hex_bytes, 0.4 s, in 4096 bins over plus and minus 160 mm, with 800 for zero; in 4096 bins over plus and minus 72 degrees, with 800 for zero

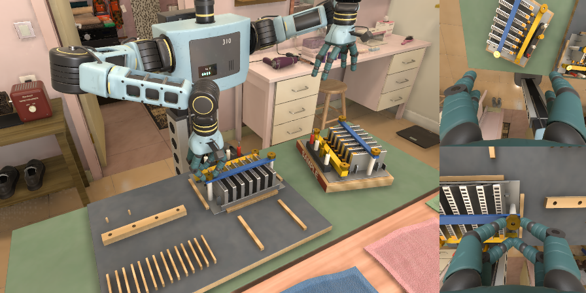R -51 493 620, -4 100 7, -90 0 -44, 16, tips 19 -15 130, 19 17 131, -19 5 128, -19 -5 128. L 342 315 875, 0 100 0, -85 0 -53, 112, tips 19 66 131, 19 -66 131, -19 -66 131, -19 66 131. Base. Camera 607, -2 56 83, 100 3 0

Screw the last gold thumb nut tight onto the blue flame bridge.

8457637FE8647FFD1AFC1800800800800800800800800800800800800800800800800800800000800800800800800800800800800800800800800800800
